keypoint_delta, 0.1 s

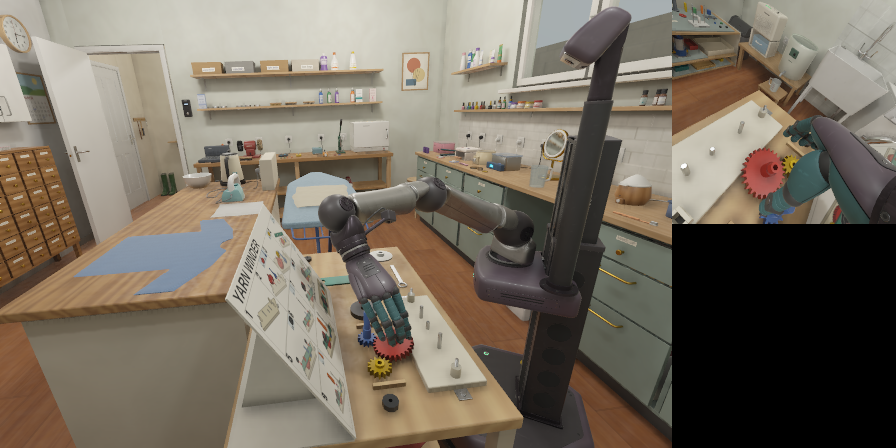R 89 391 531, 20 98 3, 36 -4 -93, 94, tips 15 -7 124, 21 101 125, 4 101 125, -13 102 122, -27 98 105. Base. Camera 469, -1 33 94, 100 4 0

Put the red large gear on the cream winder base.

R502508500500500500499500500t500500500i500500500m500500500r500500500l499502499
